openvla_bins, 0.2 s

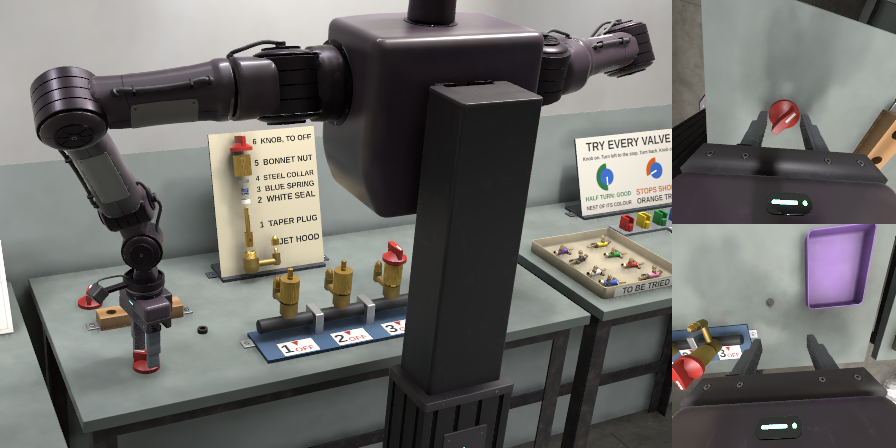R 251 10 1884, -6 92 40, 90 -12 42, 64. L -333 226 1614, -6 91 40, -58 -36 73, 47. Base. Camera 896, 6 -92 -40

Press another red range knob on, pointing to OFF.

128 128 128 128 128 128 149 128 128 128 128 128 128 16 128 128 128
